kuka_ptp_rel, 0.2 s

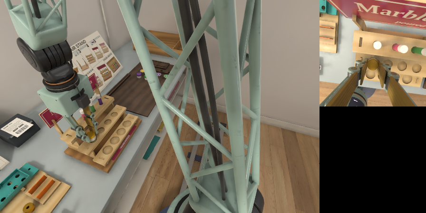R joints -17 16 132 0 32 -13, 515 150 933, 0 0 -100, 50 -87 0, 31. Torso joints 10. Base. Head -38 44. Camera 45 160 1443, 57 -44 -70, -61 -79 0

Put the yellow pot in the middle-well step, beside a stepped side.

PTP_REL {A1 -0.07, A2 0.55, A3 0.28, A4 0.01, A5 -0.83, A6 0.06}
GRIP(0.2)
